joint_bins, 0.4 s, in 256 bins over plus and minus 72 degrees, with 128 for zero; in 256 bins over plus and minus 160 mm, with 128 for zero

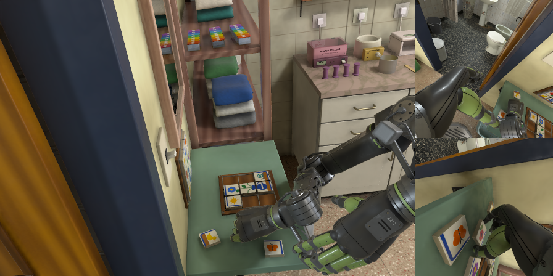R joints 37 27 -51 117 -7 -109 18, 480 -205 13, 11 -64 -76, 98 17 0, 38, tips 14 11 124, 15 83 125, 7 44 74, -10 40 65, -21 39 60. L joints 108 39 -71 136 76 -94 155, 389 40 285, 29 -69 -66, -77 -58 27, 96, tips 15 12 123, 21 -106 124, 4 -106 125, -13 -107 122, -28 -104 102. Torso joints 396. Base. Camera 574 415 738, -3 -84 -54, -99 12 -12

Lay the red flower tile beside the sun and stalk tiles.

128 128 128 128 128 128 128 73 129 133 128 129 121 128 128 128 128 128 128 128 128 128 128 128 128 128 128 128 128 128 255 128 128 128 128 128 128 128 128 128 128 128 128 128 128 128 128 128 128 128
